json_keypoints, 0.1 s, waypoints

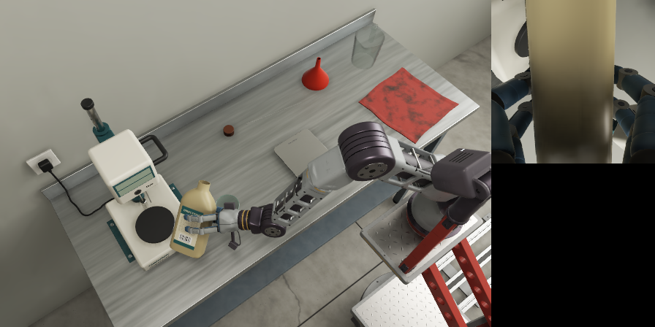R 631 648 183, 65 72 -23, -37 57 74, 56, tips 18 -36 146, 18 36 146, -18 36 146, -18 -36 146. Base. Camera 97 792 1377, 43 -28 -86, -57 -82 -2
{"arm": {"points": [552.3, 561.1, 209.8, 644.8, 626.2, 154.4, 616.6, 669.3, 210.6], "thumb": [18.5, -35.8, 146.4], "index": [18.4, 36.4, 146.2], "middle": [-18.4, 36.2, 146.3], "ring": [-18.4, -35.9, 146.0]}, "base": [0.0, 0.0, 0.000]}

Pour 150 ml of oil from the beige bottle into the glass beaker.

{"arm": {"points": [501.2, 554.0, 142.0, 590.3, 625.6, 94.1, 573.2, 654.8, 146.0], "thumb": [18.4, -9.4, 138.7], "index": [18.4, -2.2, 132.6], "middle": [-18.4, -3.5, 132.7], "ring": [-18.4, 2.5, 133.1]}, "base": [0.0, -0.3, 0.000]}
